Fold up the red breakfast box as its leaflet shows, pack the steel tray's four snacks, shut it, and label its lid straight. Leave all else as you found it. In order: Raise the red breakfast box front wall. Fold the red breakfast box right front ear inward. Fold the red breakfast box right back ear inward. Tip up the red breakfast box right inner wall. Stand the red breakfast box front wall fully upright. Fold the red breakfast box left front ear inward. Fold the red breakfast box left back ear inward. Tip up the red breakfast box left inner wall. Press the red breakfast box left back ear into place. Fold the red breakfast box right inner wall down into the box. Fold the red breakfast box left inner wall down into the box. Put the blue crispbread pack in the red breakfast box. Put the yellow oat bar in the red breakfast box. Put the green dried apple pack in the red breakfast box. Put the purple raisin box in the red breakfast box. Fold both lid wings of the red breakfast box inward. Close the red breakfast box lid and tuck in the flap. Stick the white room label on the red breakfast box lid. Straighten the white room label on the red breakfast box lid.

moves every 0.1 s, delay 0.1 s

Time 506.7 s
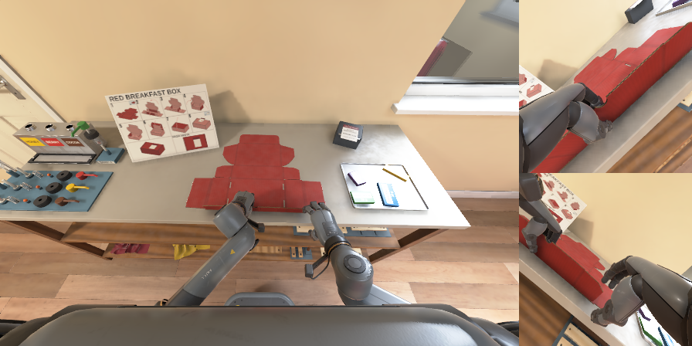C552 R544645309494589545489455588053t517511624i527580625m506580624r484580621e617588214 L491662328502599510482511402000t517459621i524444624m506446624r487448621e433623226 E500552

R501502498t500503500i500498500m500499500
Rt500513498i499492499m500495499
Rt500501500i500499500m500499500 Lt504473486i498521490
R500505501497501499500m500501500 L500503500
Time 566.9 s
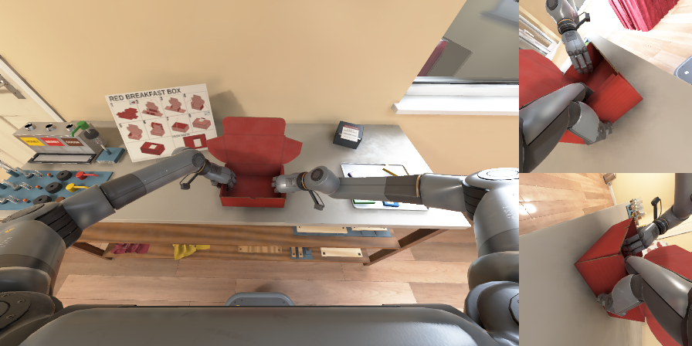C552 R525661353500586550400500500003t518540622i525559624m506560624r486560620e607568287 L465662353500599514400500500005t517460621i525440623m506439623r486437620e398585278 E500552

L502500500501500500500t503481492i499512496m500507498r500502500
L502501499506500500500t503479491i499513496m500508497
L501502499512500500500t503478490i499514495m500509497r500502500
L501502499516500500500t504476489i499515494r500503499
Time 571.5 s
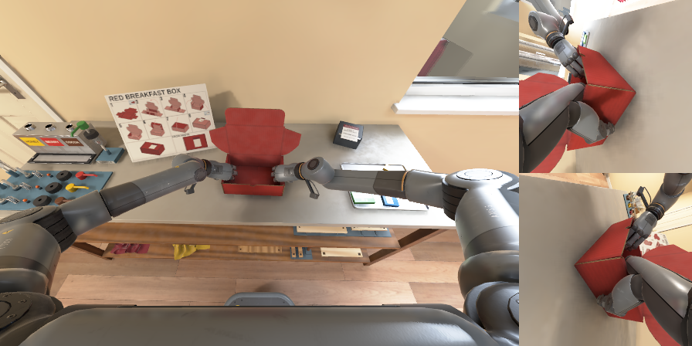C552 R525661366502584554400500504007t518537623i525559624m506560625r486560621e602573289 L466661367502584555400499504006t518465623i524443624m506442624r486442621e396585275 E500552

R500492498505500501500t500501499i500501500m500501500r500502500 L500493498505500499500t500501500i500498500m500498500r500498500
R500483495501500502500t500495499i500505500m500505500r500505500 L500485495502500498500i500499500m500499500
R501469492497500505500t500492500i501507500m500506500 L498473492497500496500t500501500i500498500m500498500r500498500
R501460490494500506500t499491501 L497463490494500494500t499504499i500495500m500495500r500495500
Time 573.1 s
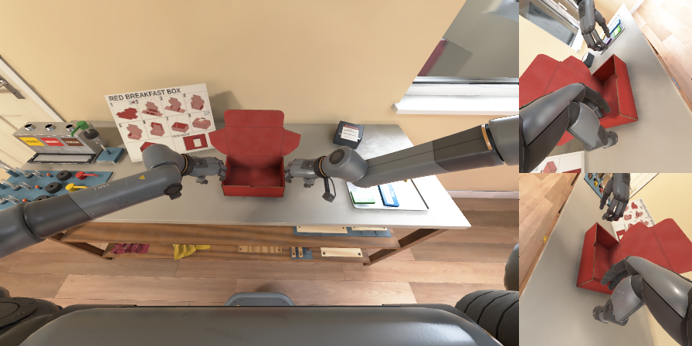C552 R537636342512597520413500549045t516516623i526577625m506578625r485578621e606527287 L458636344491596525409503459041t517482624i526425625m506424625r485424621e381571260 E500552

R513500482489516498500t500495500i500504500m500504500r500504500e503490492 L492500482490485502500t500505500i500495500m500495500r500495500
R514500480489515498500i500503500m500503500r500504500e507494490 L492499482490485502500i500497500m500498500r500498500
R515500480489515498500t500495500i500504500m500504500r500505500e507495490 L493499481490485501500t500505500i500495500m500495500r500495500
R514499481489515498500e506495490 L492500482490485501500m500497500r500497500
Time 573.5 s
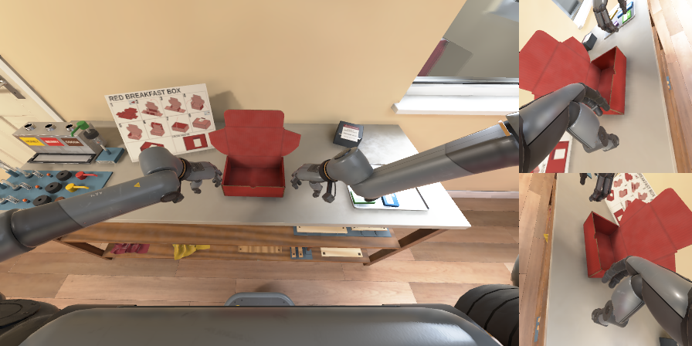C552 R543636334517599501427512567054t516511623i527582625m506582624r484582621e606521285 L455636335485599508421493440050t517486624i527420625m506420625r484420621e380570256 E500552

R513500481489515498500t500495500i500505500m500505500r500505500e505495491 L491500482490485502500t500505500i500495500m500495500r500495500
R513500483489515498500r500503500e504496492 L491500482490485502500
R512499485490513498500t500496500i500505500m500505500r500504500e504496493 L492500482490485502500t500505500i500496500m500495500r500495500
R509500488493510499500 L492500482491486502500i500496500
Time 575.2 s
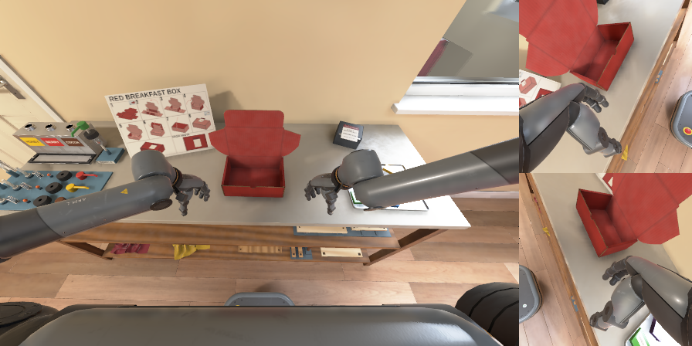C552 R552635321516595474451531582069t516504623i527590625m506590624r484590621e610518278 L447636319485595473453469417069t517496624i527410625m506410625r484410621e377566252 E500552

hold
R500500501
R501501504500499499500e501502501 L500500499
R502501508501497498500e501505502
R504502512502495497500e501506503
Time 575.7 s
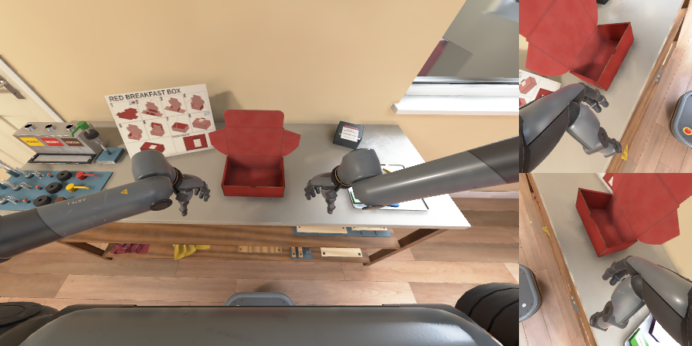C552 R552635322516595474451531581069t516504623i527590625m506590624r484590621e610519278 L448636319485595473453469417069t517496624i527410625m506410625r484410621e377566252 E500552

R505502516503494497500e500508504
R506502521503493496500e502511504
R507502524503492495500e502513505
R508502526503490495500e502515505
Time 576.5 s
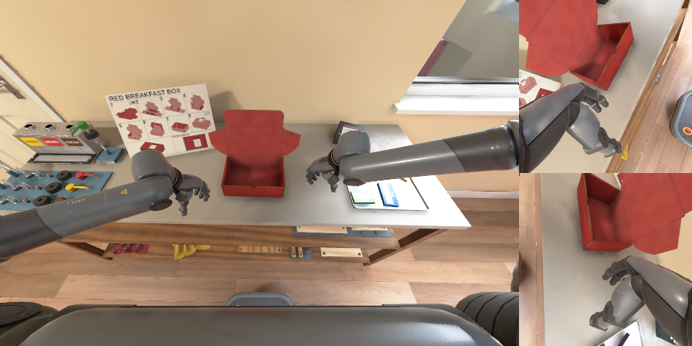C552 R559636343535593488435533569069t516504623i527590625m506590624r484590621e611529282 L447636319485595473453469417069t517496624i527410625m506410625r484410621e377566252 E500552

R518500530501488495500e504525502
R521500528500488496500e505525499
R524501526500488498500e506525496
R527502522499488499500e506525495
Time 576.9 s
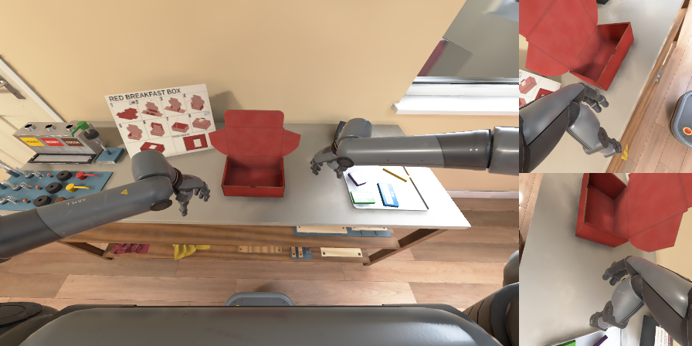C552 R567637356542591496426537557069t516504623i527590625m506590624r484590621e613540283 L447636319485595473453469417069t517496624i527410625m506410625r484410621e377566252 E500552

R530502518498488501500e506526494 Le500499500
R534503514498488502500e506526491
R537505510499488504500e507527488
R539506506499488506500e506526488
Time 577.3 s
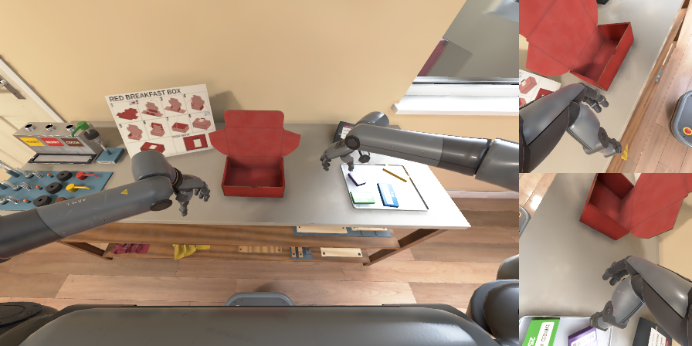C552 R581639364540592500417536542069t516504623i527590625m506590624r484590621e616552280 L448636319485595473453469417069t517496624i527410625m506410625r484410621e377566252 E500552

R540507501500489507500e506524486
R542507497502490508500e506523485
R543508492503490509500e506521483
R542507489504491509500e506518482
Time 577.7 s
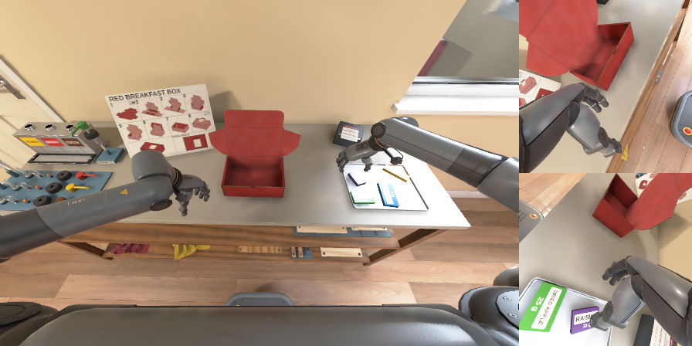C552 R598642364528596506408526528069t516504623i527590625m506590624r484590621e618562274 L447636319485595473453469417069t517496624i527410625m506410625r484410621e377566252 E500552

R540507487506493509500e506516482
R540506485507494509500e505515481
R538505484508494508500e504513482
R535505483509495507500e504511483
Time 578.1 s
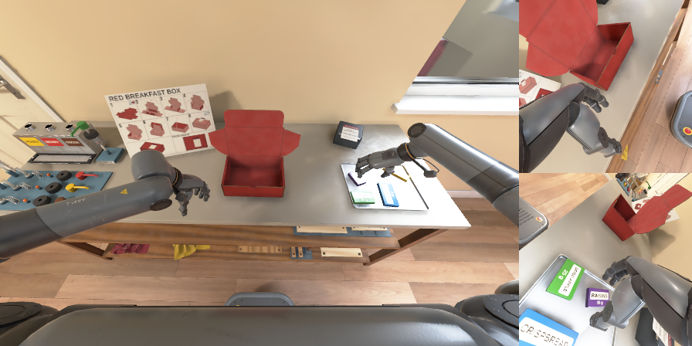C552 R615645358514598517403510520069t516504623i527590625m506590624r484590621e621569266 L447636319485595473453469417069t517496624i527410625m506410625r484410621e377566252 E500552

R532504483509496506500e504509484
R529503484509497505500e503507486
R525502486508498504500e502506487
R520501488507499503500e502505490
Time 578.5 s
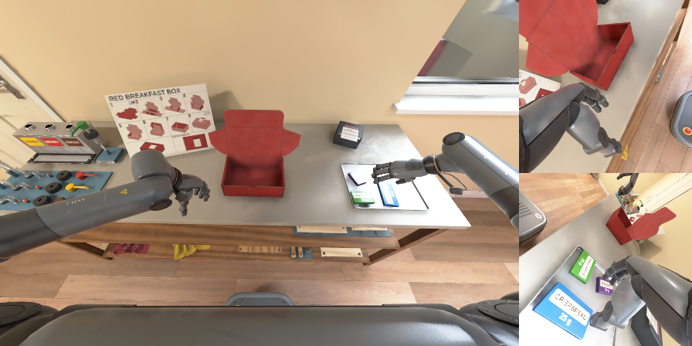C552 R628646352504595531401499515069t516504623i527590625m506590624r484590621e622573259 L447636319485595473453469417069t517496624i527410625m506410625r484410621e377566252 E500552

R515501491505500502500e501504492
R510500493504500501500
R506500496
hold
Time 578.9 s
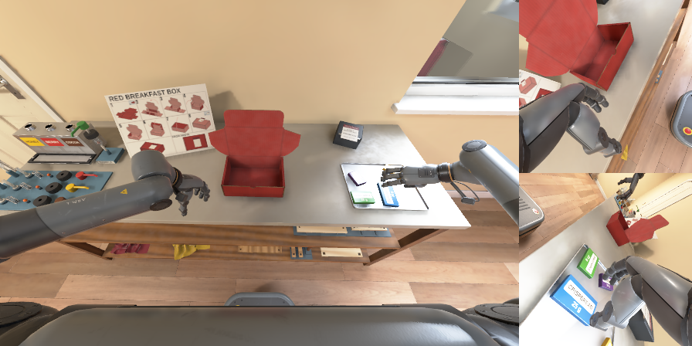C552 R634647348501593538401495514069t516504623i527590625m506590624r484590621e623575255 L447636319485595473453469417069t517496624i527410625m506410625r484410621e377566252 E500552

hold
hold
R500507500
R501516500
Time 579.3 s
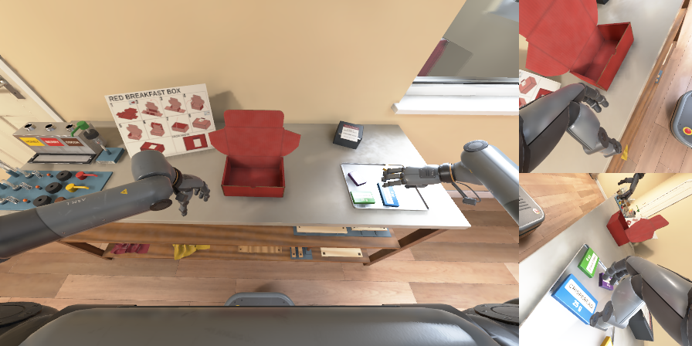C552 R635647348501593538401495514069t516504623i528590625m506590624r484590621e623575255 L447636319485595473453469417069t517496624i527410625m506410625r484410621e377566252 E500552

R502523500500500501500
R503525500
R502521500
R500517500
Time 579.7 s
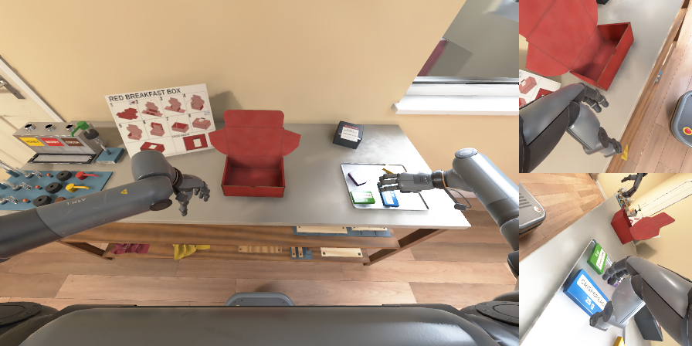C552 R635655348500593538401494514069t516504623i527590625m506590624r484590621e620579259 L447636319485595473453469417069t517496624i527410625m506410625r484410621e377566252 E500552

R500514499
R500511500
R500506500
hold
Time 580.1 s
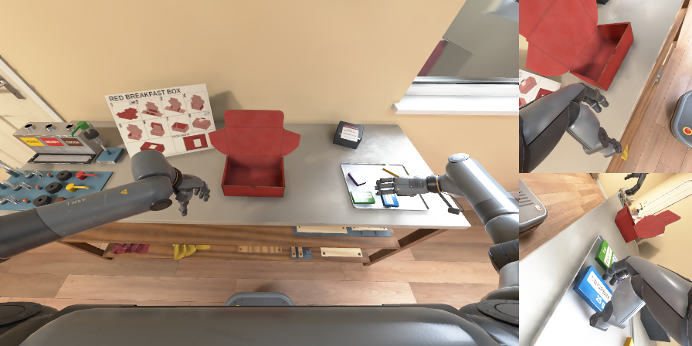C552 R635662348500593538401494514070t516504623i527590625m506590624r484590621e617582262 L447636319485595473453469417069t517496624i527410625m506410625r484410621e377566252 E500552

Rt501500500
hold
Rt502502500i500498500m500497500r500498500
R501500500t501505500m500499500
R501499500t501509500i500495500m500498500r500495500
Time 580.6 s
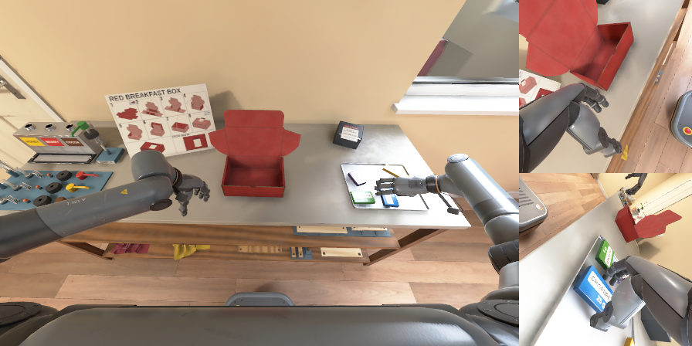C552 R636662348500593538401494514069t516504623i527589625m506589624r484589621e617583262 L447636319485595473453469417069t517496624i527410625m506410625r484410621e377566252 E500552

R500499500t501513500i499493500m500497500
Rt501512500i499493500m500496500
Rt500497500i500499500m500497500
Rt500497500m500498500r500498500 L500500500
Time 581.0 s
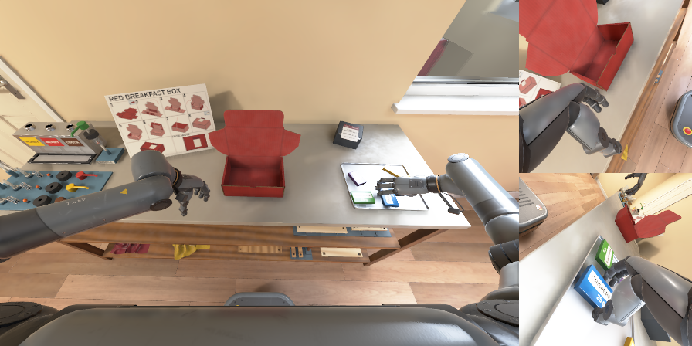C552 R636662348500593538401494514054t517515623i527584625m506586625r484585621e617582262 L447636319485595473453469417069t517496624i527410625m506410625r484410621e377566252 E500552

Rt500496500i500499500m500497500r500498500
Rt500501500i500497500r500498500
Ri500499500m500499500r500497500
Rt501507500i500497500m500499500r500497500
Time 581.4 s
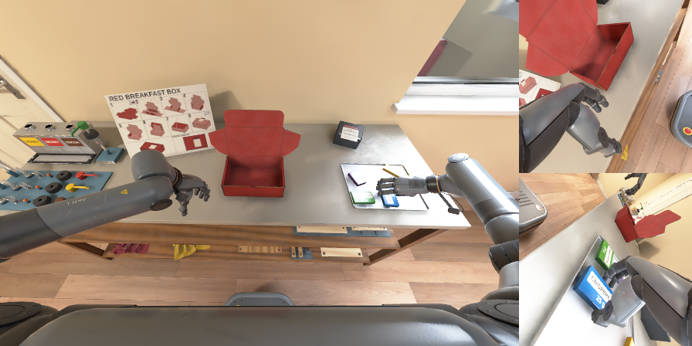C552 R636662348500593538401494514055t516511623i527583625m506583625r484583621e617582262 L448636319485595473453469417069t517496624i527410625m506410625r484410621e377566252 E500552

Rt500501500i500499500r500496500
Rt500504500i500497500m500498500r500495500
Rt500507500i500494500m500497500
Rt501510500i500493500
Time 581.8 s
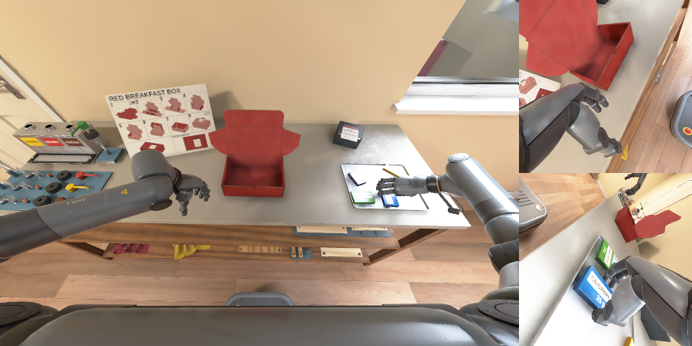C552 R636662348500593538401494514054t517513623i527582625m506583625r485579621e617582262 L448636319485595473453469417069t517496624i527410625m506410625r484410621e377566252 E500552

R500497500t501510499
R500493500t501511499i499493500m500496500r500498500
R500485500i499492499m500496499
R500478500
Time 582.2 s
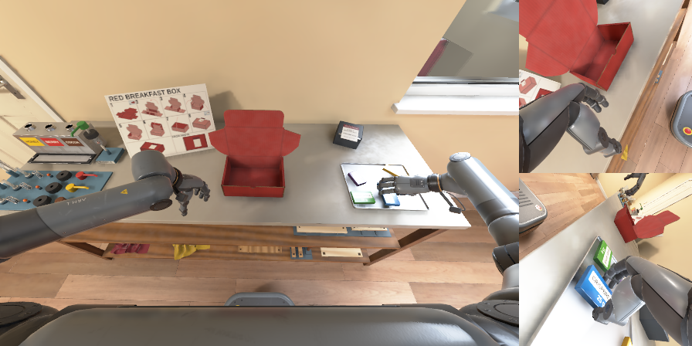C552 R636660348500593538401494514050t516515624i527582625m506580625r485576621e618582261 L448636319485595473453469417069t517496624i527410625m506410625r484410621e377566252 E500552

R500476499500499500500
R499480499
R499489500e505492497
hold
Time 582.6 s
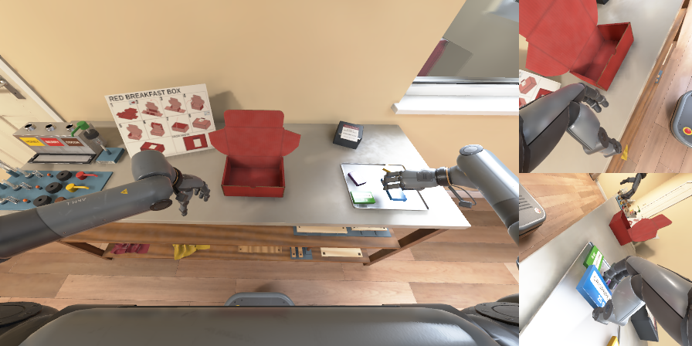C552 R635650348500593538401494513049t516515624i527582625m506579624r485575621e621578257 L448636319485595473453469417069t517496624i527410625m506410625r484410621e377566252 E500552

hold
R501500500
hold
R498499500
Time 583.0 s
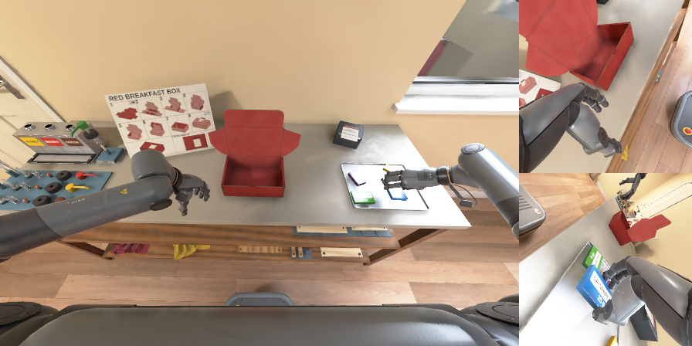C552 R635650348500593538401494513049t516515624i527582625m506579624r485575621e622577257 L447636319485595473453469417069t517496624i527410625m506410625r484410621e377566252 E500552

R490499501
R479498503
R464497505
R452496506500499500500
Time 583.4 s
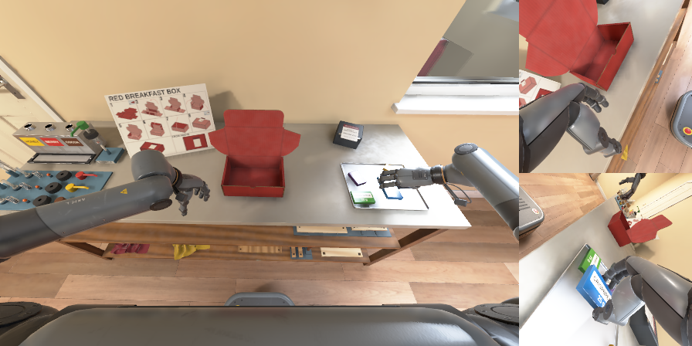C552 R631650349500593538401494513049t516515624i527582625m506579624r485575621e622577255 L447636319485595473453469417069t517496624i527410625m506410625r484410621e377566252 E500552

R447495507500498500500
R446495508e502496497
R446496508500499500500e501496500
R446496507e500498503
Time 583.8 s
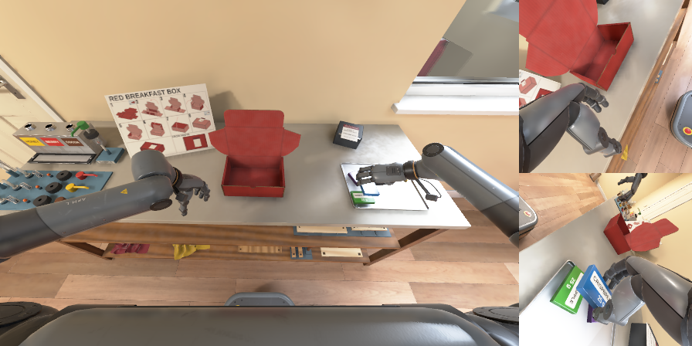C552 R607648352500593537401495512049t516515624i527582625m506579624r485575621e624576251 L448636319485595473453469417069t517496624i527410625m506410625r484410621e377566252 E500552

R446496507500498501500e498501506
R446495507
R446495508
R446495508500499500500
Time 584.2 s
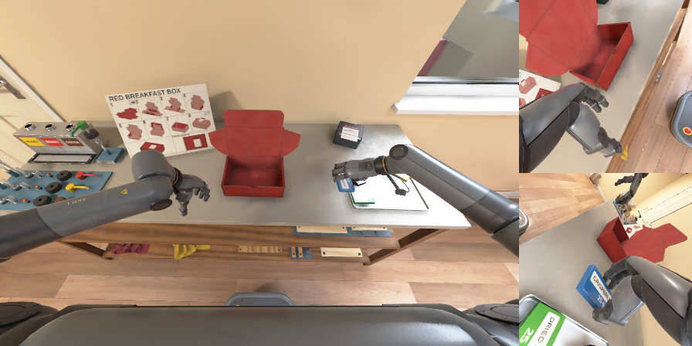C552 R583646355499593537401495510049t516515624i527582625m506579624r485575621e623576254 L448636319485595473453469417069t517496624i527410625m506410625r484410621e377566252 E500552

R446495507500498500500
R446496507
R446496507501499500500
R446495508501499500500t502510499m500500501
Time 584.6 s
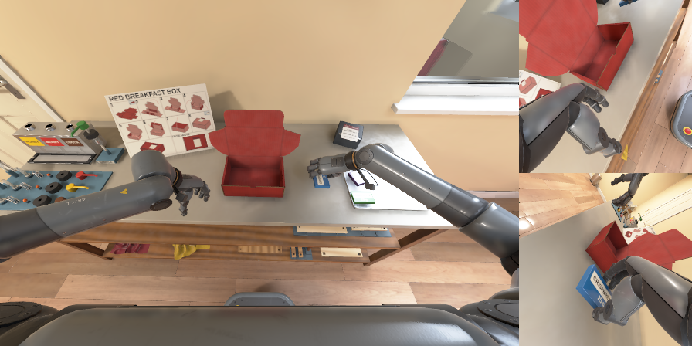C552 R559644358498593537400495508049t516515624i527582625m506579624r485575621e619580261 L448636319485595473453469417069t517496624i527410625m506410625r484410621e377566252 E500552

R447495508
R447496507500499501500
R446496507500498501500
R446495507
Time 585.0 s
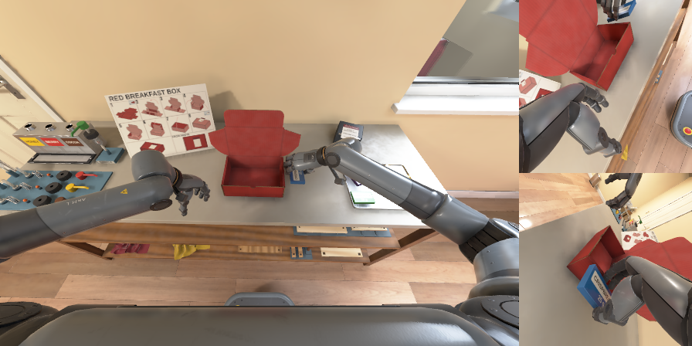C552 R536642362497593537400494507049t517515624i527582625m506579625r485575621e611586270 L448636319485595473453469417069t517496624i527410625m506410625r484410621e377566252 E500552

R446495508501499500500
R447495508501499500500
R446495507500499500500
R446496507500499500500
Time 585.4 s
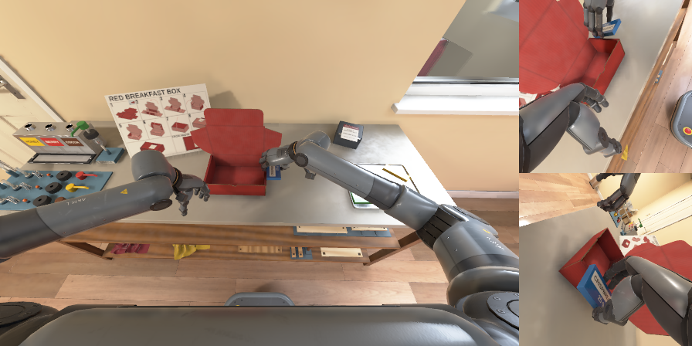C552 R512640365497593537400495505049t517515624i527582625m506579625r485575621e599591280 L448636319485595473453469417069t517496624i527410625m506410625r484410621e377566252 E500552

R446496507501498500500
R449496507
R459500505
R470507504
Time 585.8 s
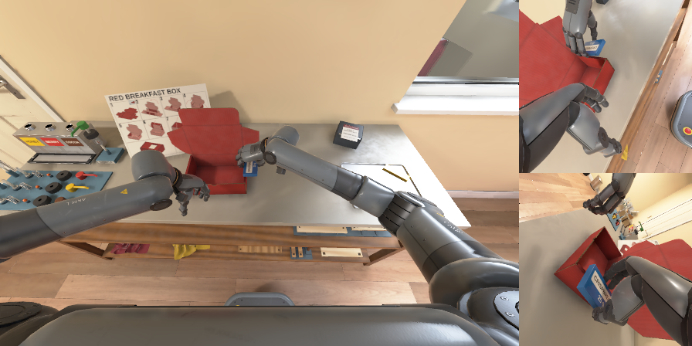C552 R492639368496593537400495503049t517515624i527582625m506579625r485575621e583593290 L448636319485595473453469417069t517496624i527410625m506410625r484410621e377566252 E500552

R485519502500499501500
R495529500
R500535499
R500534501t501509499i499493500m500496500r500501500
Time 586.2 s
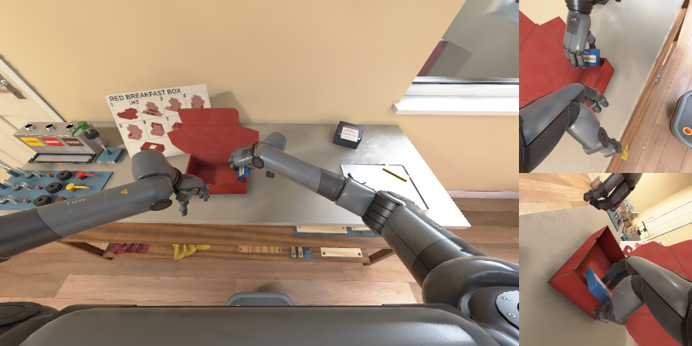C552 R484648369496593537400494502040t517521623i526576624m506579625r485575621e574595292 L447636319485595473453469417069t517496624i527410625m506410625r484410621e377566252 E500552

R500524501t499495501i500501501m500497500
R500518499
R501509499
Ri500501500
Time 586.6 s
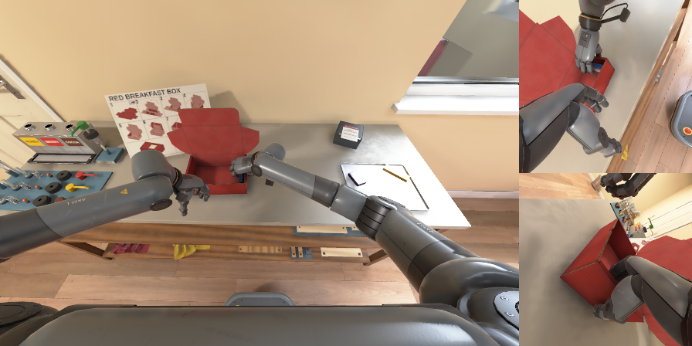C552 R484657368495593537400494502039t517520624i526575625m506576625r485576621e571598290 L448636319485595473453469417069t517496624i527410625m506410625r484410621e377566252 E500552

hold
R500500500
R500504500
R501510501 L501499500500499500500
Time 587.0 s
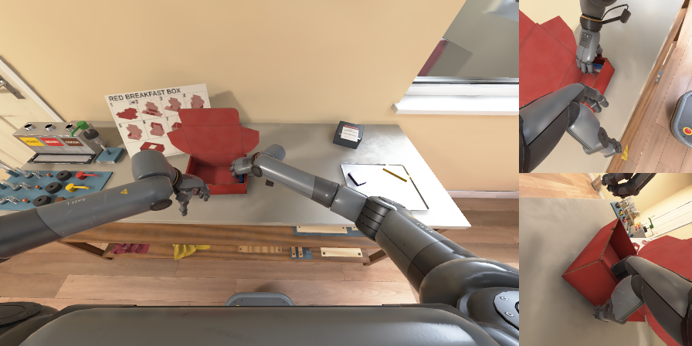C552 R484658369495593537400494502042t517518624i526576625m506576625r485576621e571598290 L448636319485595473453469417069t517496624i527410625m506410625r484410621e377566252 E500552

R501511501500501499500
L501499500
hold
hold
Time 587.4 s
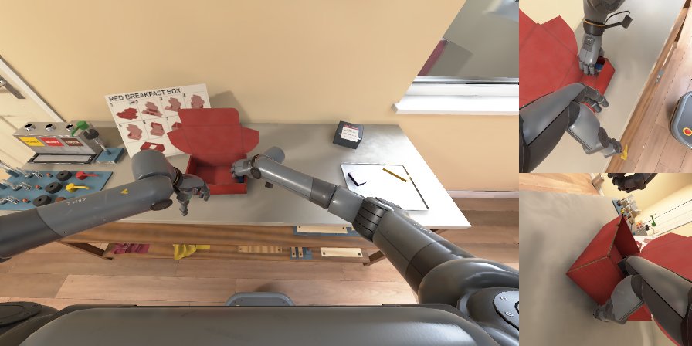C552 R484661369496593537400495503042t517518624i526576625m506576625r485576621e570598290 L448635319485595473454469417069t517496624i527410625m506410625r484410621e377566252 E500552

hold
hold
hold
R501501501
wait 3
R499496500500499500500t500498500i500503500m500502500r500502500
R498489500
